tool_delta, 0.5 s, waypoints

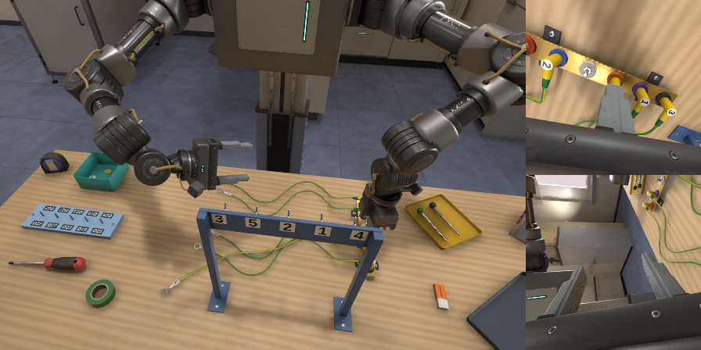R -41 490 542, 92 23 33, -11 93 -34, 70. L 283 667 477, 0 100 0, 4 0 -100, 0. Camera 736, 0 70 71, 100 0 0

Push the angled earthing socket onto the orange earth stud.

R501500500 L500501396500500500558
